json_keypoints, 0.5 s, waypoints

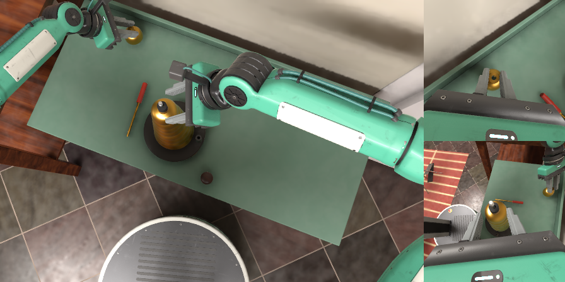R 544 -9 312, -8 64 -77, 99 11 -1, 48. L 801 155 67, 29 -57 -77, -89 -45 0, 21. Base. Camera 368 -99 1081, 14 1 -99, 9 -100 1
{"right": {"points": [552.8, -85.1, 403.7, 510.0, -12.4, 311.8, 577.5, -5.0, 311.4]}, "left": {"points": [766.4, 223.1, 159.0, 782.6, 145.4, 66.7, 819.4, 163.7, 66.8]}, "base": [0.0, 0.0, 0.000]}

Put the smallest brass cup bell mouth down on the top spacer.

{"right": {"points": [522.3, -102.6, 343.3, 471.7, -62.1, 236.6, 536.4, -39.8, 236.4]}, "left": {"points": [705.3, 189.7, 281.1, 730.9, 116.6, 188.9, 748.8, 125.5, 189.0]}}
